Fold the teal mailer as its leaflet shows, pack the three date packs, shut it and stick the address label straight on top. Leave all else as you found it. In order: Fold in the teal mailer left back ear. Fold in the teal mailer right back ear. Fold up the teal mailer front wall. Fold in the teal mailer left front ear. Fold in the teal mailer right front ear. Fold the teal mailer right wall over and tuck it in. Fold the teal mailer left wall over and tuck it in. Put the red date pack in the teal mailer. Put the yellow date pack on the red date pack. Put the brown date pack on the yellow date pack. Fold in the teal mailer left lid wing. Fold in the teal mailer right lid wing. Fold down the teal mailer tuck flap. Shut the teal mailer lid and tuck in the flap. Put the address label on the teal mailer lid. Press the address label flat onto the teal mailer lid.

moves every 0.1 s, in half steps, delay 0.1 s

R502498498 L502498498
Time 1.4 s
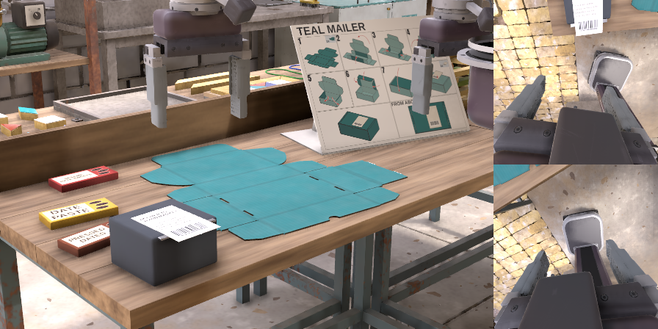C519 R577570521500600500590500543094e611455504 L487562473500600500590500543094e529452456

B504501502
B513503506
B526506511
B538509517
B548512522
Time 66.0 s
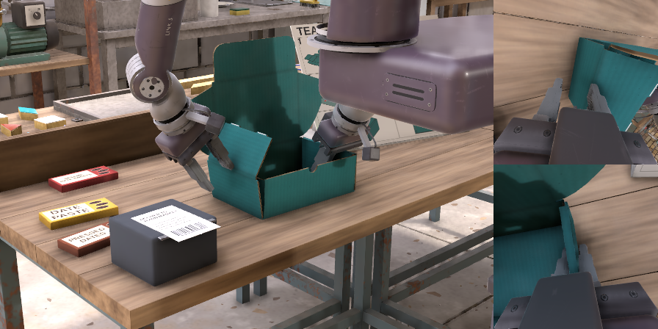C519 R538622600470586542579497562014e570507564 L490609558544583535565444551050e486500517

L533480530511500486500
L537504531500500500500
L538520529487500516489
L531528521472500534500
L520532512460500546496
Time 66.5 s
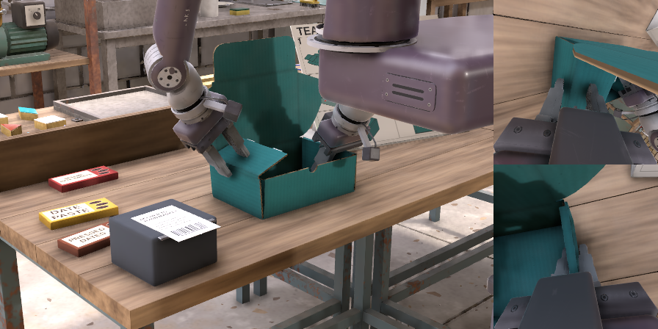C519 R538622600470585542579497562014e570507564 L498608565543584534565446553039e491498521

L508528503455500551500
L498524498461500552500
L490522496487496551500
L486524498514496549493
L484528497528496541500
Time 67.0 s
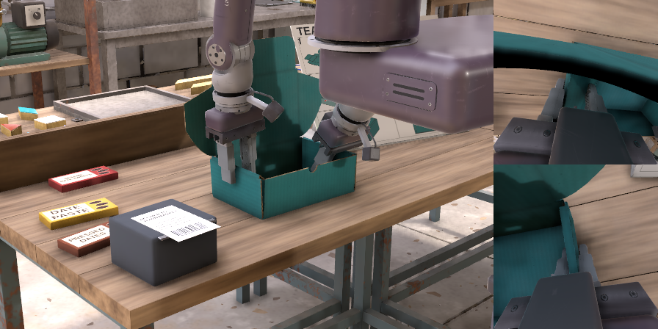C519 R538622601470585542579497562014e570507563 L499614566501599512578491563028e506492536

L484528497531496534500e536536469
L488528498531498534484
L490528500526500541500
L490526498517500543500
L492522497505500529500
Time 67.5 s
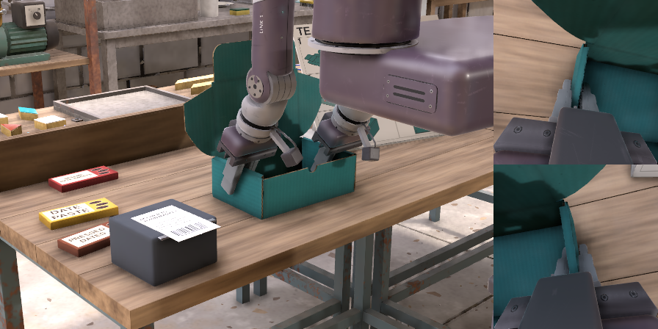C519 R538622600470586542579497562014e570507564 L496619566469587538578501562017e516499533

L497518495
L499514496497498504505
L499514496
L499520496
L499524496
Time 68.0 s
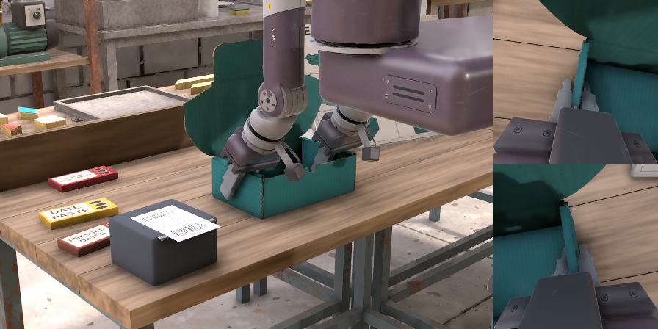C519 R538622600470585542579497562014e570507564 L495621566463584540578505562017e519504535

L499528496
L496530497499498504510
L496528497501500504503
L496526497
hold
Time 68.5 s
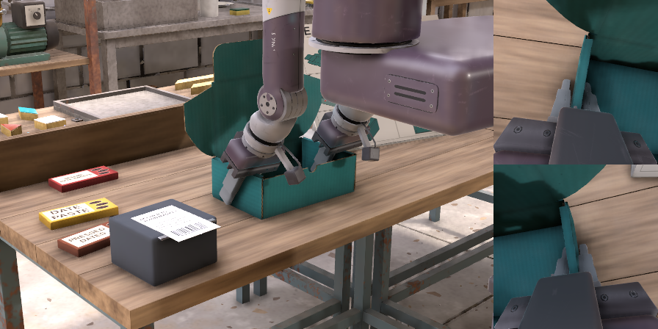C519 R538622600470585542579497562014e570507564 L495623566464585538578506562019e518505535

hold
hold
hold
L495510507508500503500
L491498515510502502488
L491492517510502502500
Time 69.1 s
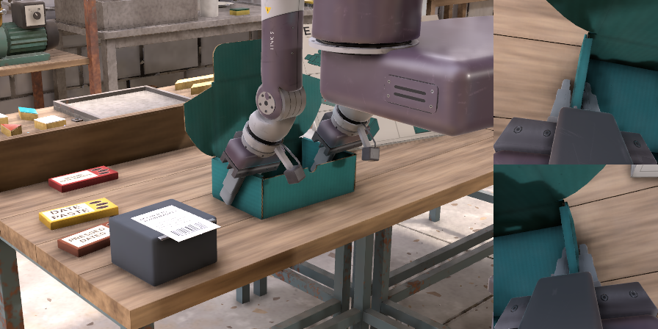C519 R538622600470585542579497562014e570507564 L496623566465586538578505562019e518505535

L494490513
L494488509
hold
hold
L493500505503498507509
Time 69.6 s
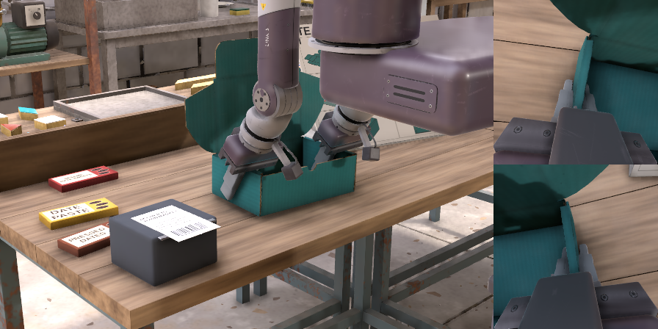C519 R538622601470585542579498561014e571507564 L495621567467585540580502561013e517504534

hold
hold
hold
L498500502500498502500
L498508502
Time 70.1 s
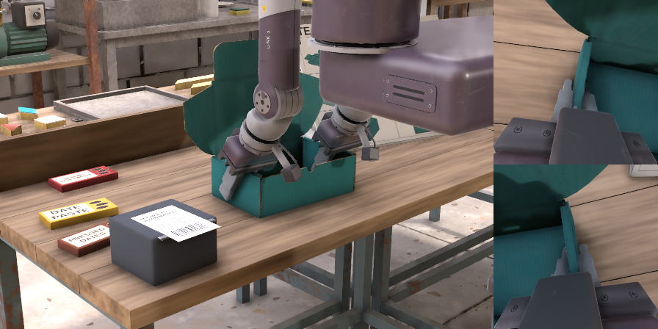C519 R538622601470586543579497561014e570507564 L495622568465584542579503561014e517504534

L496516501
L496524501
L494532499
L494530501
L494528501504500503510
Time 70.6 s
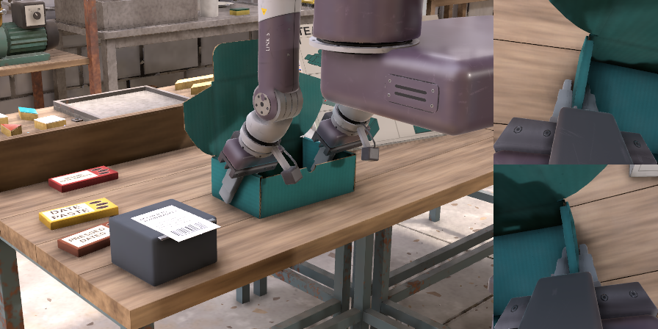C519 R538622601470585543580497561014e570507564 L495623567466585540579503561015e517506535

L492528501503500505503
hold
L491526503
hold
hold
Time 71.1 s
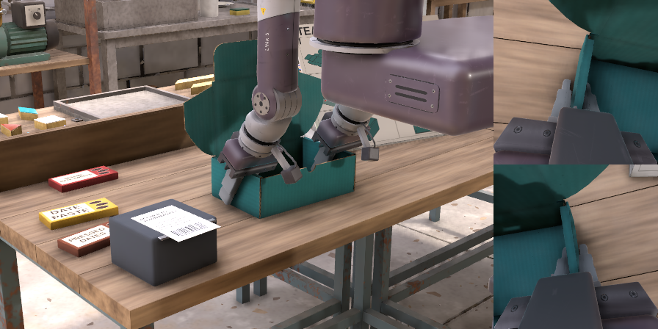C519 R538622601470585543580497561014e570507564 L495623567467586539579503561018e516506535

hold
hold
R500502498506496501512 L496510501507500505508
R500494498 L500496502e512504488
R500492498 L500494502e516504478
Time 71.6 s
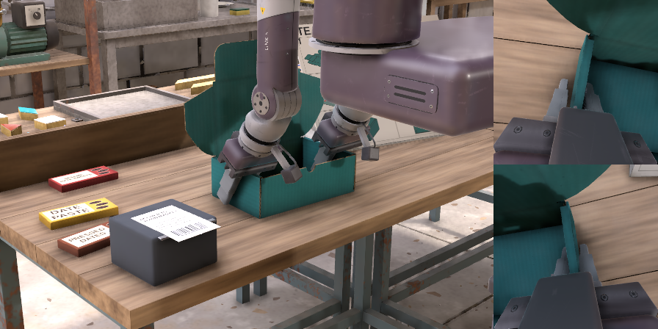C519 R538622601471586542579497561026e570507564 L495623567467586539579503561026e517505535

R500496498506498503500 Le514510476
R502498498 L501500496503498505500
hold
R500494500498500500506 L500498498498500498506
R499476494477500492500 L507478497490502476500e493476446
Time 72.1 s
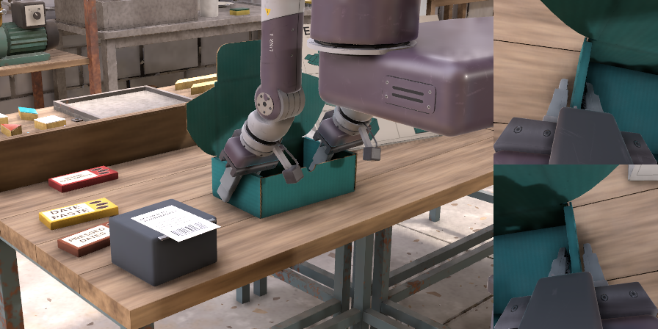C519 R538621601469584544579496562026e570506563 L495622568465584541579503561026e519505531

R500452490456498484500 L511450494481502454500e480452426
R505438485449498479500e534446506 L514434488472502449500e472446447
R510440489458500473500e517460505 L505440483464502463500e465440512
R513448492465500468500 L499448482457502479500
R512450498469500464500 L497452483454502486500
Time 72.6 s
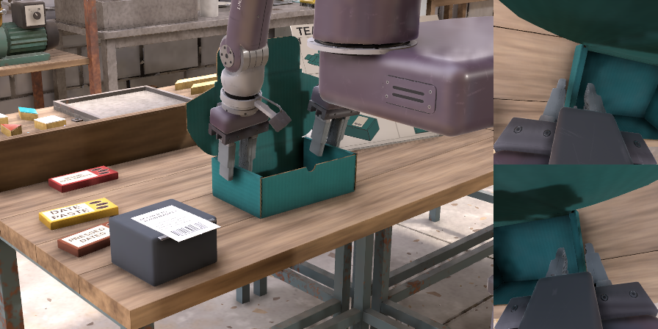C519 R539609598484598513578504562032e575496565 L498610565495598520579492561032e514494522

R518464501479486470505 L481460468463514492516
R527472509490458484500 L452462449480536499500
R536484512497436493504 L428468431493552503529
R538488515500428498500 L417474427499558506500
R537488520500426500505 L407480438499560506535
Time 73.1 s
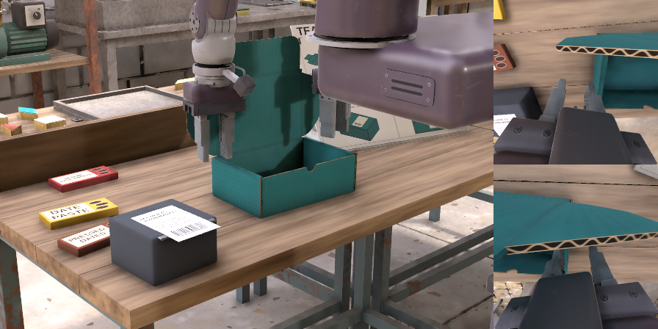C519 R546602600500600500555500583041e574490569 L487601555499600500592501539032e507485524

R537490522500426500500 L401486451499560506500
R537490522500428500505 L395490464499560506522
R539490521500428498500 L389494475499558506500
R539490519500428498504 L386496481499558506500
R539490519500428500500e523496508 L383498484499560508500
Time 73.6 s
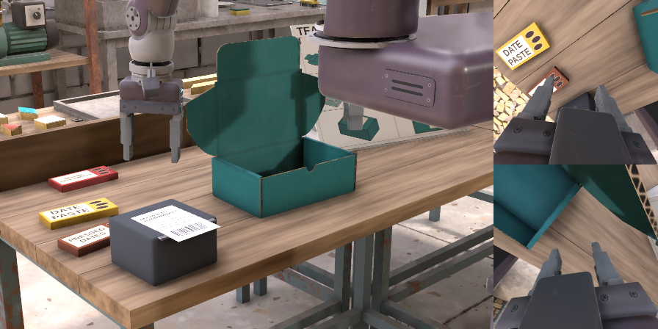C519 R555599606500600500493500600055e580487572 L460598546495600502599505487068e493484515

R539488521500428500505e525498506 L383498486499560508500e471522491
R539490521500426500500 L385498487501560506500
R530490517502442500500 L409496489501546504500
R515496507502470498500 L451498492499524504500
R506498501 L487498496
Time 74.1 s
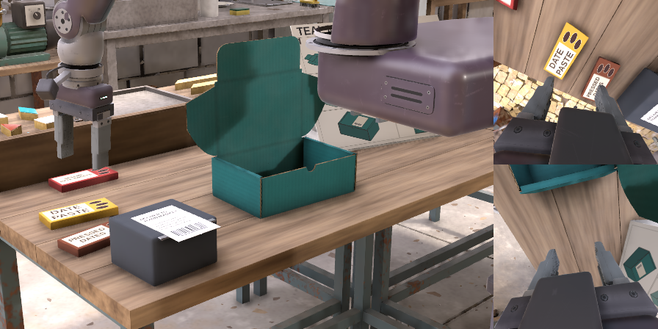C519 R563597611500600500439500580060e586486573 L434598543493600505582508444068e480493511

R504500499500500500500
hold
hold
hold
hold
R500498498
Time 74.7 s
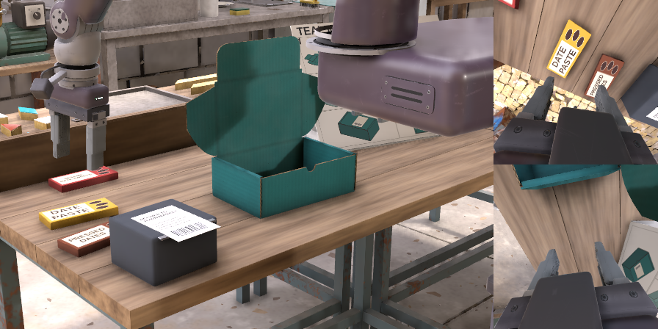C519 R564597611500600500439500579060e586486573 L433598543492600505581509443068e479493511

hold
R503496496
hold
R502498498
hold
B501501499
B505505490
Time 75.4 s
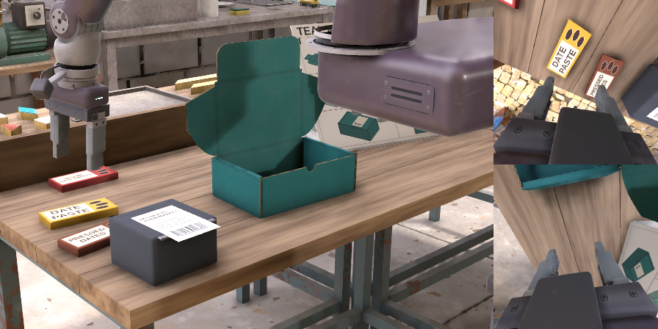C519 R564597611500600500439500579060e586485573 L433598543492600505581509443068e479493511

B514512473
B525520455
B533525442
B536528436
B535527437
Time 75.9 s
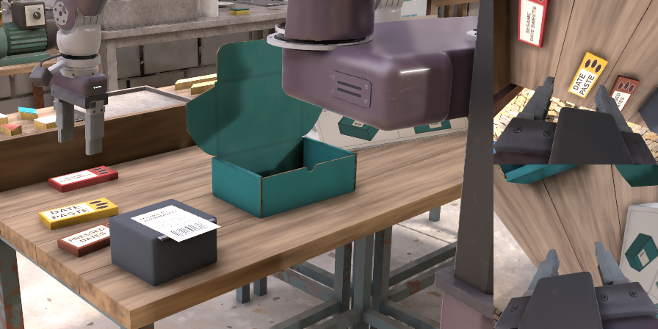C519 R568597616500600501450500587060e585485576 L429598567493600506573509432068e472494526

B530524445
L507494495502500500500 B522517459
B511509478
hold
hold
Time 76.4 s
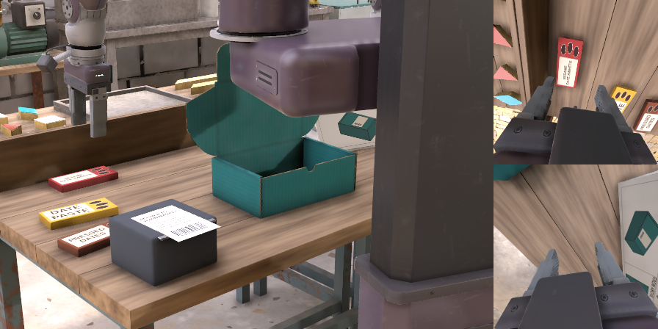C519 R572597622500600500463500593060e584485579 L428599594494600507562509422068e464493549

hold
hold
hold
hold
hold
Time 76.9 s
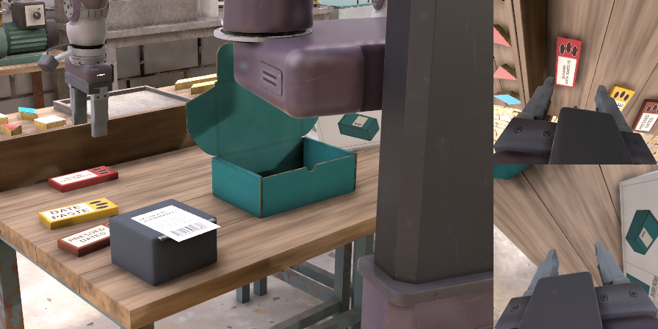C519 R573597622500600500463500593060e584485580 L428599594494600507562509422068e464494549

hold
L492494521494524513503
L480494547487548526506
L473494562486560532500
L473492562486560534500
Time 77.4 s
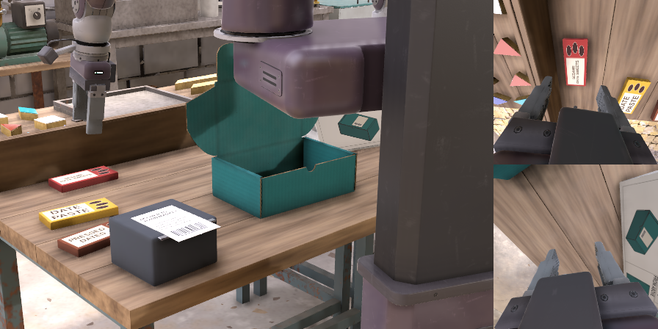C519 R573597621500600501463500593060e584485580 L426598600484599504543511410074e465496553

L474490560486560534500
L474490560486560534505
L473490562486560534500
L476490561486558532500
L485492540492538521500
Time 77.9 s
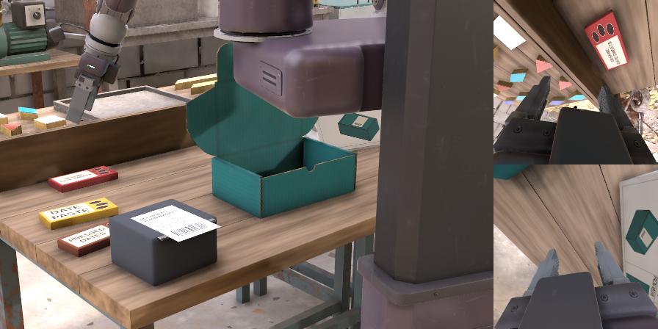C519 R573597622500600501463500593060e583485579 L419596616459591508489503401079e470504560

hold
L500496500501502504500
hold
hold
hold
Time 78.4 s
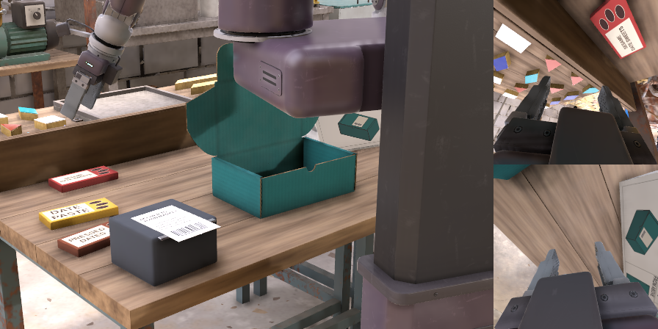C519 R573597622500600500463500593060e584485579 L417596620454588511477500403079e471507562

hold
L505502472506476487497
L509506447513452474500
L509506435516440466497
L511506435516438466494
L511506435514436466500
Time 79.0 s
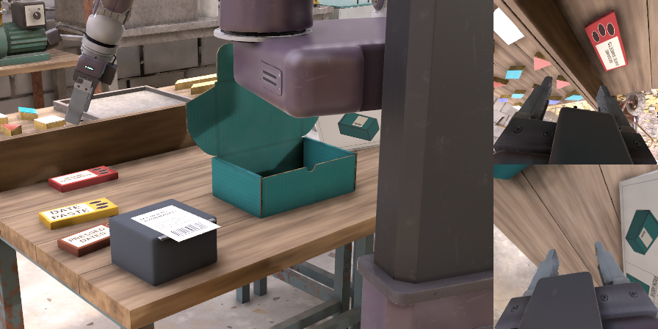C519 R573597622500600500463500593060e584485579 L418597612465593506505509400074e468503559

L513506435514438466497
L513506437514438466500
L510504443514442468500
L506502463510462479500
hold
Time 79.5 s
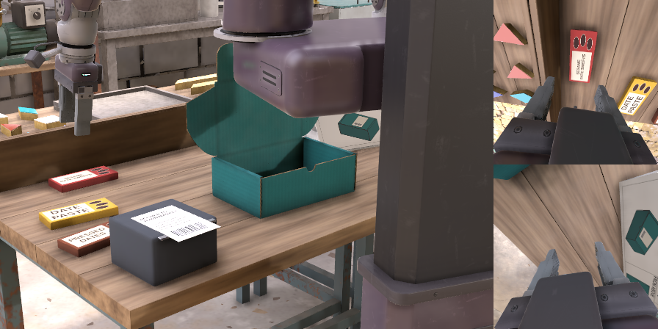C519 R573597622500600500463500593060e584485580 L420599596491599506559511420067e460497551

hold
hold
L509540508
L513580516498500500500
L515600519
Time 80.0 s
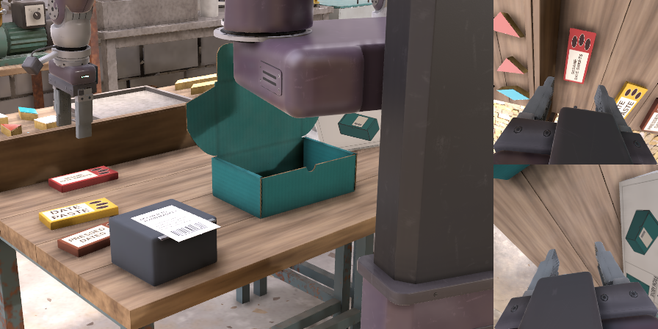C519 R573597622500600500463500593060e583485580 L421602595493599508564510424067e459499550

L511592518500500500500
L506578511
L503560505
L502534500
hold
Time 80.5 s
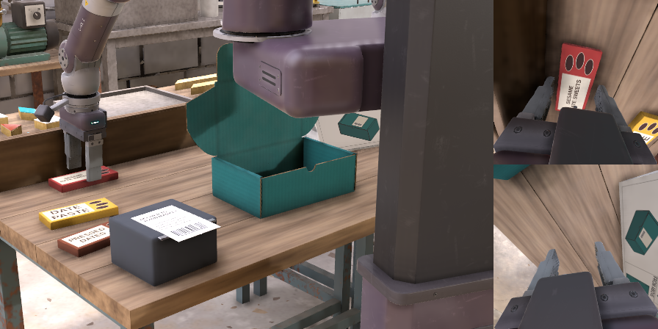C519 R573597622500600500463500593060e583485579 L423624599494600506565508424067e459520554

hold
L500498498500500500496
hold
L500498498500500500496
L502498498500500500496
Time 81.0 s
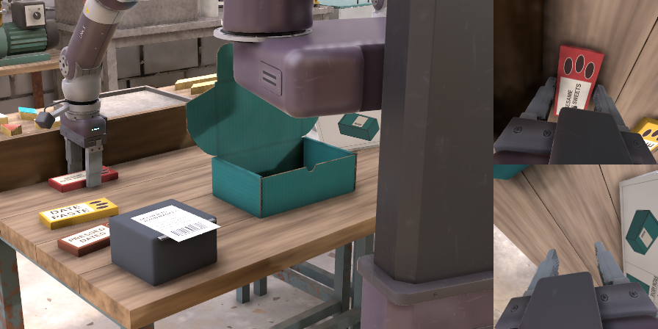C519 R573597622500600500463500593060e584485580 L423626599494600506565509424063e459522554

hold
L502496498500500500496
L502496498502500500496
hold
L500498498500500500496
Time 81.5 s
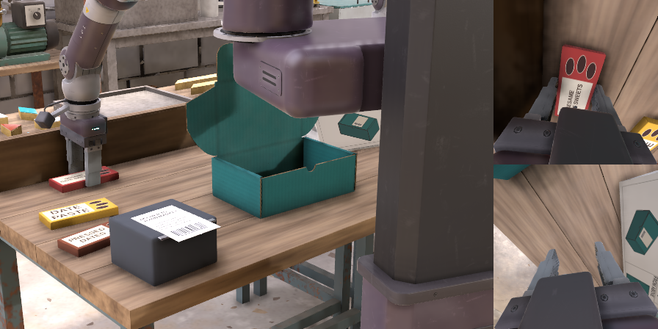C519 R573597622500600500463500593060e584485580 L423625599494600507565509424056e459522554

hold
L502492498500500502496
L503466496500500502505
L505436495
Re500502500 L507420493e505432493
